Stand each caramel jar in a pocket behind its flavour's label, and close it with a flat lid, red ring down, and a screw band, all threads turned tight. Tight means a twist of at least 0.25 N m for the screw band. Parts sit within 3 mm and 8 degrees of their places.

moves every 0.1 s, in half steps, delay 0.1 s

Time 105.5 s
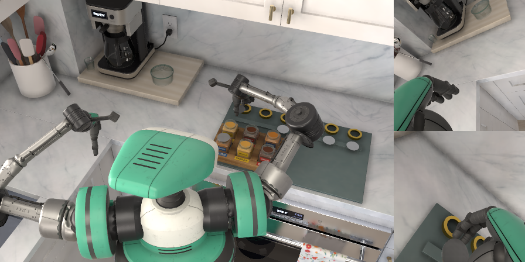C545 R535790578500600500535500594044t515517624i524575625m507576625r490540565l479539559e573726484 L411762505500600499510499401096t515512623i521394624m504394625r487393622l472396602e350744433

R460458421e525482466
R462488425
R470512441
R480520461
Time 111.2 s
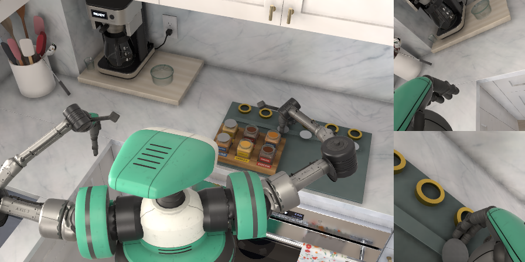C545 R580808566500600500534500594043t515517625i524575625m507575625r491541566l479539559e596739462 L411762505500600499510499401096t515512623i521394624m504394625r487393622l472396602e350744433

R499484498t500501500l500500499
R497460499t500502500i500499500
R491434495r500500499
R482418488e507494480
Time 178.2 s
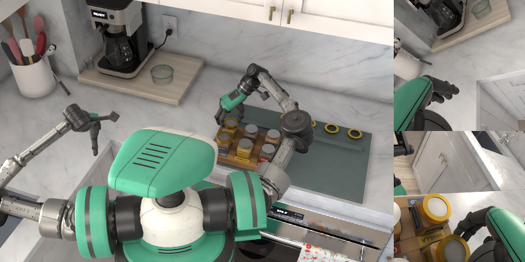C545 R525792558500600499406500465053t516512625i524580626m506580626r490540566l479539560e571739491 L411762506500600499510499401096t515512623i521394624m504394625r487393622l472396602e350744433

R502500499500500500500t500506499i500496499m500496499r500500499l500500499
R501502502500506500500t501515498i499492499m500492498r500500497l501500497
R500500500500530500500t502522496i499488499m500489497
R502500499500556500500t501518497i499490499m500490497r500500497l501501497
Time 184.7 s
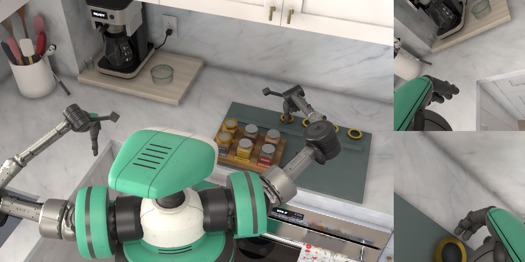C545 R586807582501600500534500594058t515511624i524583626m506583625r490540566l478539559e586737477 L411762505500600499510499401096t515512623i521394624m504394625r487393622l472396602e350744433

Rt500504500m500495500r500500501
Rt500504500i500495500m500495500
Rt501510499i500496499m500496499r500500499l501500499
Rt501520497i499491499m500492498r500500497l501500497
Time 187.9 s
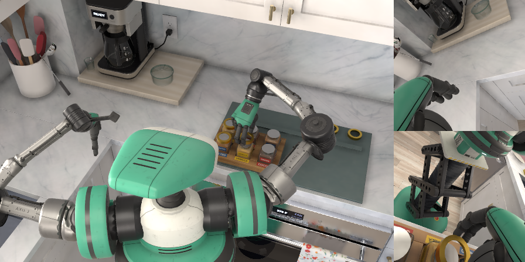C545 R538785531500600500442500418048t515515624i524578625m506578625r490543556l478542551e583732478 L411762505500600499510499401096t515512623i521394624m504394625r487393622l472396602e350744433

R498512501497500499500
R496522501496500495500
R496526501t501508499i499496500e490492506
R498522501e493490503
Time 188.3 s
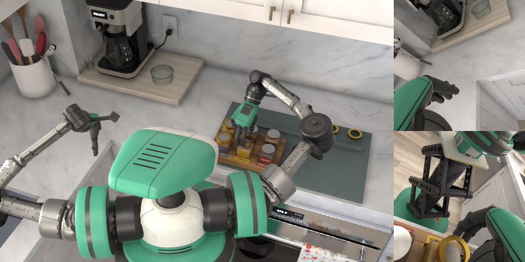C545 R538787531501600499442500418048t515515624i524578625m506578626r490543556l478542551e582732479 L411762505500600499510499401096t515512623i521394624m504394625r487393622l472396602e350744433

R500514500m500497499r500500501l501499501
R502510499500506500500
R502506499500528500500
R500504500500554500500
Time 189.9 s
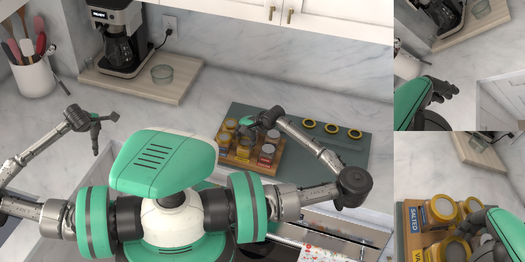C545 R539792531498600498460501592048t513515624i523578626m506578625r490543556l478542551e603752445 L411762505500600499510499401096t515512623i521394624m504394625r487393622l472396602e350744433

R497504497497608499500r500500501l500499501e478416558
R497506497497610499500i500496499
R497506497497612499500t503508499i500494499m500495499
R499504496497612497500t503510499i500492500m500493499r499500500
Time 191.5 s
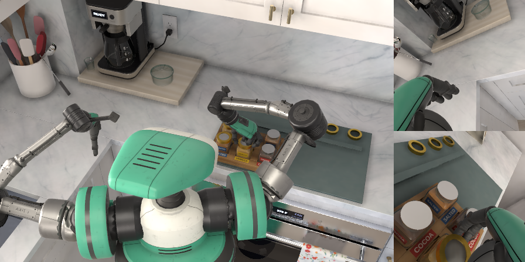C545 R538792531500600503599500486049t516515624i524579625m506578625r490543556l478542551e574720480 L411762505500600499510499401096t515512623i521394624m504394625r487393622l472396602e350744433

Rt500498500i500502500m500502500
R500500500498498501500t500498500i500502500m500502500
R503498501496498500500t500496500i500504500m500504500
R503498501496484500500t500496500m500504500r500498503l501498502
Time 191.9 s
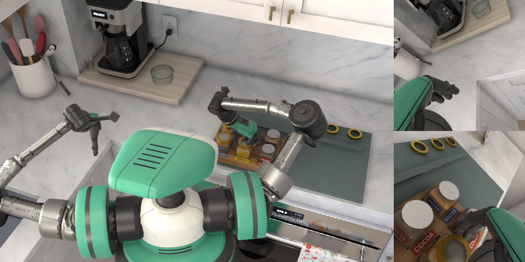C545 R538792531500600502599500488053t516513624i524582625m506581625r490543556l478542551e574720480 L411762505500600499510499401096t515512623i521394624m504394625r487393622l472396602e350744433

R502500499497466499500r500499503l500499503
R500500500500438500500r500498506l501498505
R500498500501410502500m500501500l500499503
R499498498501392502500r500500502l501498503
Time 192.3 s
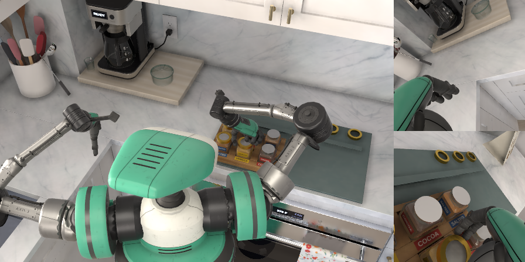C545 R538792531500600500598500521060t516510624i524584625m506584625r490541561l478540555e577720478 L411762505500600499510499401096t515512623i521394624m504394625r487393622l472396602e350744433

R497498499503388501500r500500502l501499503
R496498500503388501500r500500502e583568415
R496498500503388503500
R498498501503388503500r500500502l500500501
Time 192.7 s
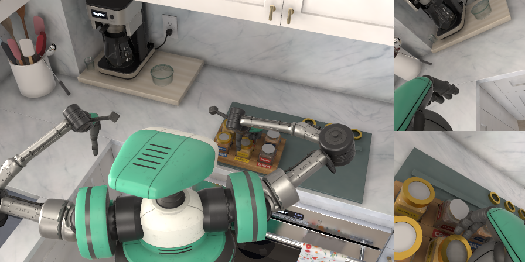C545 R538792531500600499553501585060t516509624i524584625m506585625r490541564l479539558e592728463 L411762505500600499510499400096t515512623i521394624m504394625r487393622l472396602e350744433

R498498501503388501500
R498498501504390500500
R501498502503394503500r500499501
R501500502503396503500
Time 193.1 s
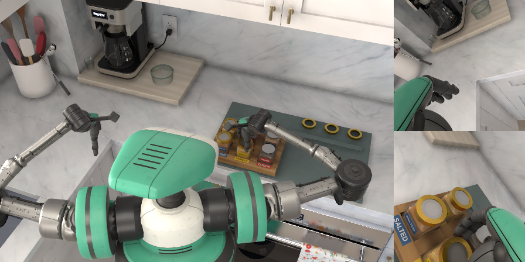C545 R538792531501600499476501597060t516509624i524584625m506585625r490541566l479538559e602747447 L411762505500600499510499401096t515512623i521394624m504394625r487393622l472396602e350744433

R501500502501398502500
R503500501501398502500
R503500501501398502500e486450546
R503500501501396502500
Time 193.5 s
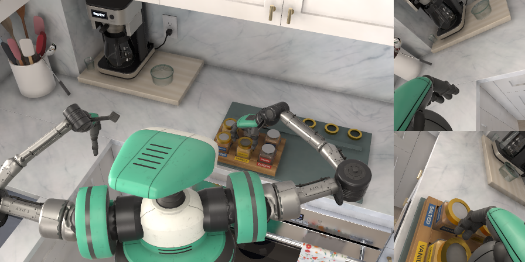C545 R538792531501600500416501555060t516509624i524584625m506585625r490540566l479538559e602748447 L411762505500600499510499401096t515512623i521394624m504394625r487393622l472396602e350744433

R501500502499392503500
R501498502499390503500
R500498500498388501500
R500498500500388500500
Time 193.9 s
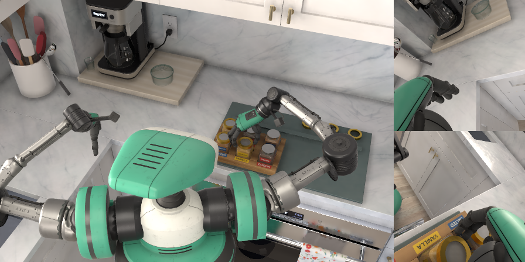C545 R538792531500600500402501480060t516509624i524584625m506585625r490540566l479538559e595736461 L411762505500600499510499401096t515512623i521394624m504394625r487393622l472396602e350744433

R500500500500388500500
R499500498498406501500t499505500i500495500m500496500
R499500498497446499500m500495500
R500500500t500505500i500495500m500495500
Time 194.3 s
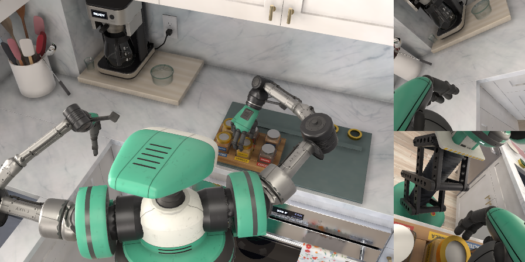C545 R537792531500600500439500420056t515512624i524582625m506583625r490540566l479538559e583731477 L411762505500600499510499401096t515512623i521394624m504394625r487393622l472396602e350744433

Rt500501500i500499500m500499500
R500500500500500500500t501510499i500496500m500496499r500501498l500501499
Rt501520497i499491499m500492498r500500497l501501498
R499500498500510500500t502526495i499488498m500489497r500500497l501501497
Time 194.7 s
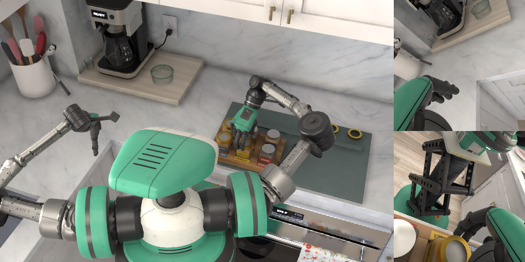C545 R538792531500600500442500419049t515515624i524578625m506579625r490540565l478539558e581730479 L411762505500600499510499401096t515512623i521394624m504394625r487393622l472396602e350744433

R499500498500536500500t501521496i499490499m500492498r500500497
R499500498500564500500t501520497i499490499m500491499r500500497l501500498
R499500498500590500500t501517497i499491499m499492499r500500497l500500498
R497500499500606500500t502515498i499493499m499494499r500500497l500500498
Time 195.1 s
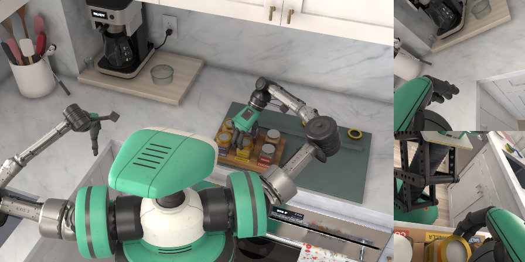C545 R538792531501600500419501441047t514516624i524577625m507578625r490540561l479540555e585731475 L411762505500600499510499401096t515512623i521394624m504394625r487393622l472396602e350744433

R498500501498610501500t502512499i499495500m500495499l500500498
R498500501499610503500t502509499i499496499m500496499r500501497l500501498
R497500499501608502500t501508500i500496500m500497500l500501498
R496500500500606500500t501508500i500497500m500498500
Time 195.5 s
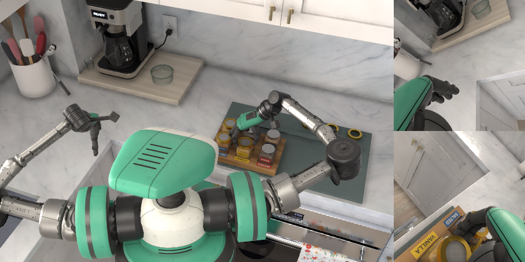C545 R538792531501600499401501516048t515515624i524577625m506578625r490541558l479540553e597737458 L411762505500600499510499400096t515512623i521394624m504394625r487393622l472396602e350744433

R496500500500604500500t501509499r500502499l500501499
R496500500500602500500t503509499l500501500
R496500500500602500500
R497500499500602500500t504508499
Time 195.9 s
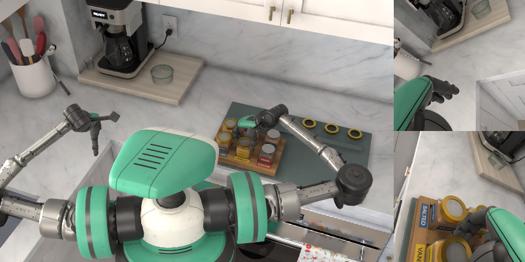C545 R538792531500600499439500579048t513514624i524577626m506578625r490543557l478541552e603750446 L411762505500600499510499401096t515512623i521394624m504394625r487393622l472396602e350744433

R499502498497604499500r500500501
R500502500497606497500l501499501e487426544
R502504499497610497500m500496499
R504504499497612497500
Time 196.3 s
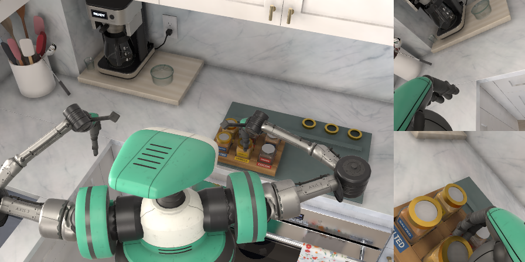C545 R538792531499600500510500600048t515516624i524578626m506580625r490543558l479541552e602745448 L411762505500600499510499401096t515512623i521394624m504394625r487393622l472396602e350744433

R506504498497614497500i499496499m500494499e430396595
R503504497496614495500t502507500i499495499l500501500
R503504497494614496500t501508499r499500499l500501499
R503502497495614498500t500510499i499494499m499493499
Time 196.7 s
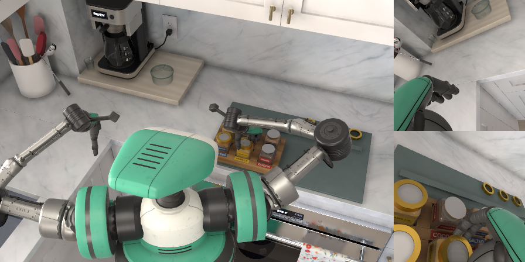C545 R538792532499600501579500562048t517516624i524578625m507579625r490543558l479541553e589725465 L411762505500600499510499401096t515512623i521394624m504394625r487393622l472396602e350744433

R503502497497604497500t500520497i499489499m499489498
R501502497497590497500t501531492i498484497m499484496
R500502496495570498500t501531492i498484497e464504538
R500502496496556500500m500483496r500501499
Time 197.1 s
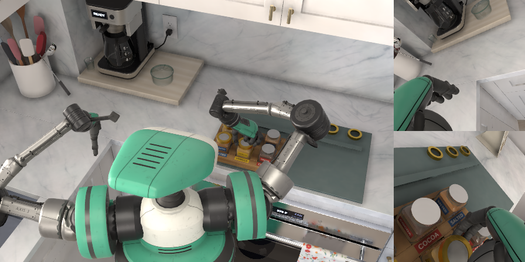C545 R538792532500600502600500497046t513517624i525577625m506579625r490542557l478542552e575718478 L411762506500600499510499401096t515512623i521394624m504394625r487393622l472396602e350744433

R500502494496542500500t508528494i497486498m500484496l500500499
R501502491497532499500t512525495i496487498m499486497
R499502492497522499500t515522496i496489498m498488497r500500499
Rt515519497i497490499m498490498
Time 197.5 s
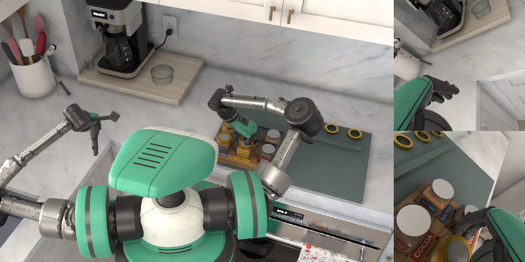C545 R538793531500600501595500470046t509517624i525577625m506577625r490543556l478542551e571719482 L411762505500600499510499401096t515512623i521394624m504394625r487393622l472396602e350744433

Rt514516498i497491499m499492499
Rt512515498i497491499m500494499
R503502501
R503502501498512501500i497490498
R503502501500524500500t511517497i497489498m500493498
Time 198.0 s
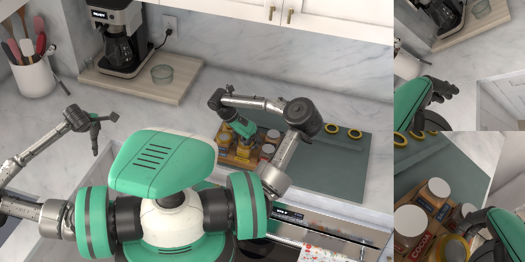C545 R538793531500600500595500469046t512516624i525578626m506577625r490543556l478542551e571719483 L411762505500600499510499401096t515512623i521394624m504394625r487393622l472396602e350744433

R501502502500524500500t512519497
Rt513520496i497488498
Rt513521496i498487498m500493498
Rt513522496
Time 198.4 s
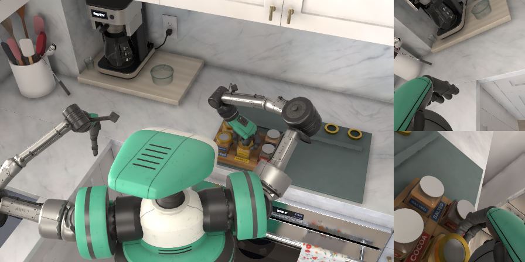C545 R538793530500600500591500458046t512516624i523578625m506576625r490543556l478542551e570720483 L411762505500600499510499401096t515512623i521394624m504394625r487393622l472396602e350744433

Rt512520496i498488498
R504500505499500498500t506509499i499494499m500497499
R504500505499494498500t500499500i500501500m500501500
R501500504500492500500t500499500
Rt501499500i500502500m500502500
R501500502t501498500i500502500m500502500
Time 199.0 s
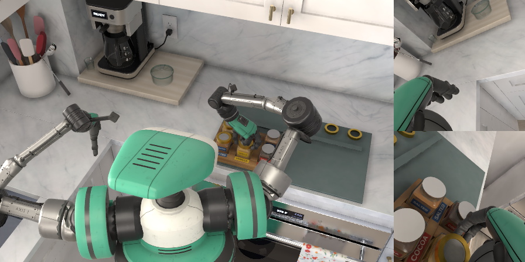C545 R538793531500600500592500462049t511514624i523579625m506577625r490543556l478542551e570719483 L411762505500600499510499401096t515512623i521394624m504394625r487393622l472396602e350744433

R501498502t501496500i500504500m500504500
R503478501t503494500i500505500m500508500r500498504l500499504
R505450502500498500500t503496500i500503500m500506500r500499503l500499503
R528440517500488500500r500498507l501498506e516490481
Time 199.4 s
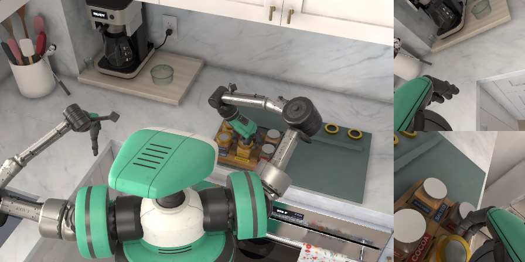C545 R538790531500600500592500462060t513509624i523584625m506583625r490542558l478541553e570718482 L411762505500600499510499401096t515512623i521394624m504394625r487393622l472396602e350744433

R562446536500478500500r500500504l501500503
R586470550500462500500r500500504l500500503
R598492556500448500500r500500502l500500502
R598508558502434499500r500500502
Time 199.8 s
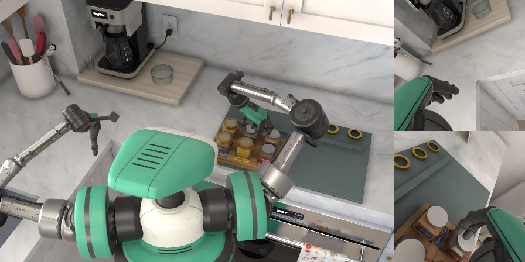C545 R549781538499600500597501477061t514508624i523585625m506585625r490541563l478540557e575718478 L411762505500600499510499400096t515512623i521394624m504394625r487393622l472396602e350744433

R598516558502424499500
R598520558504418499500r500500501l501500501
R598522558504416499500r500499501
R596528557504418499500
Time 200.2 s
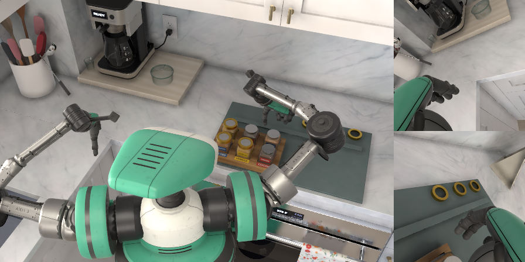C545 R569783550499600499596501527062t514508624i523585625m506585625r490541565l478540559e587724469 L411762505500600499510499401096t515512623i521394624m504394625r487393622l472396602e350744433

R596532557504422499500
R596534557504430499500
R595538555504440500500
R588542549504454500500
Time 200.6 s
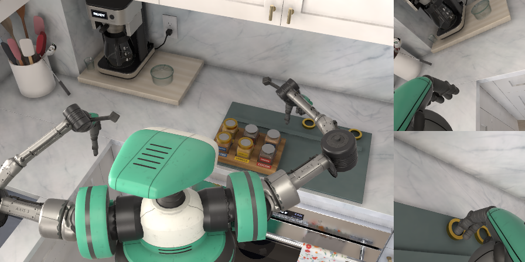C545 R589789562500600498567501574062t514508624i523585625m506585625r490540566l479540559e595733462 L411762505500600499510499401096t515512623i521394624m504394625r487393622l472396602e350744433

R577544542504470499500
R556540532504484499500
R534538521
R516526509
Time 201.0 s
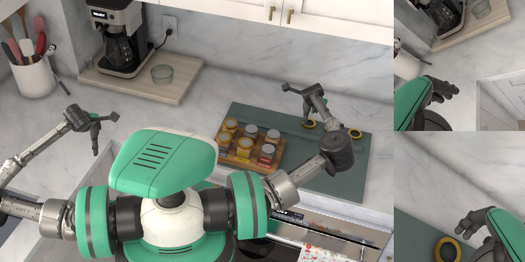C545 R605798572500600499548501588062t514508624i523585625m506585625r490540566l479540559e593736466 L411762505500600499510499401096t515512623i521394624m504394625r487393622l472396602e350744433

R505512502502500499500
hold
hold
R501518504
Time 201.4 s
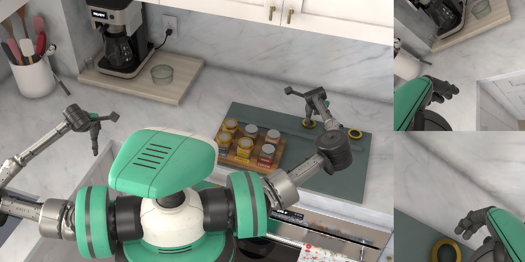C545 R607801573500600500547500588062t514508624i523585625m506585625r490540566l479540559e593737467 L411762505500600499510499401096t515512623i521394624m504394625r487393622l472396602e350744433

R505536507t501503500i500498500m500498500
R504538505t501505500e497516510
R501524502t500503500
R499514498t500505500i500495500m500496500
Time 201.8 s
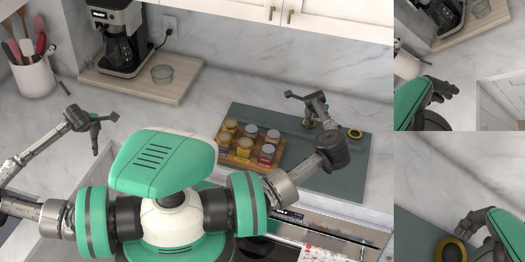C545 R607807574500600500547500588058t515511624i523583625m506584625r490540566l479540559e592739469 L411762505500600499510499401096t515512623i521394624m504394625r487393622l472396602e350744433

R500504500t500504500m501496500
Ri500495500m501496500
R500500500t500505500i500498500
Rt501516498i499493499m500494499r500500498l500500498
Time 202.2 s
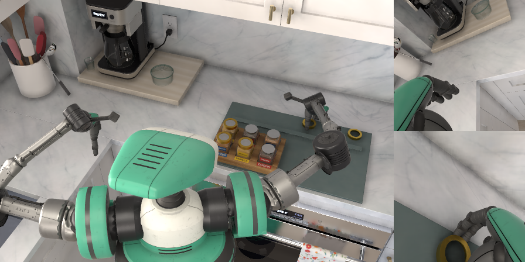C545 R607809574500600500547500588051t515514624i524579625m507580625r490540566l479540559e592740469 L411762505500600499510499401096t515512623i521394624m504394625r487393622l472396602e350744433

R497496499500498500500t502526495i499488498m499490498r500500497
R492474497500494500500t502523495r500500497l501500497
R480448493500486500500t502521496m500489498r500500497
R457432485500464500500t501517497i499490499m500491498r500500497l501501498
